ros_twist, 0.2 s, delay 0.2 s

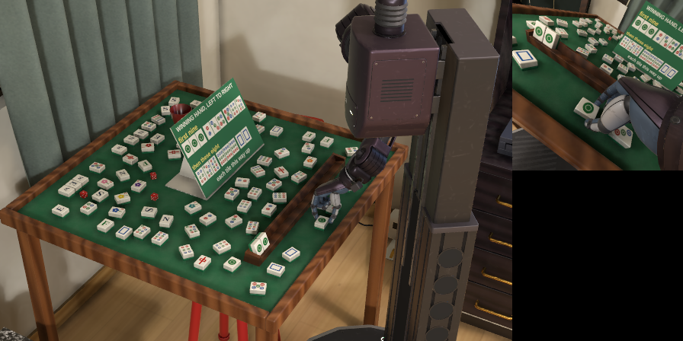R 135 -147 20, 12 23 -97, 88 -48 0, 15, tips 13 19 105, 13 57 106, 6 37 62, -8 34 55, -18 33 50. Base. Camera 476 1558 1367, -8 -82 -57, -100 10 0

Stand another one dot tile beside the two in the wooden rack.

twist: {linear: {x: 0.013, y: 0.014, z: 0.125}, angular: {x: -0.13, y: -0.03, z: 0.13}}
gripper: {position: 0.000}
thumb: {thumb_x: 0.000, thumb_y: 0.011, thumb_z: -0.003}
index: {index_x: 0.000, index_y: -0.011, index_z: -0.006}
middle: {middle_x: 0.000, middle_y: 0.000, middle_z: -0.006}
ring: {ring_x: 0.000, ring_y: 0.000, ring_z: -0.005}
little: {little_x: 0.005, little_y: 0.000, little_z: -0.005}
cmd_vel: {linear: {x: 0.000, y: 0.000}, angular: {z: 0.00}}
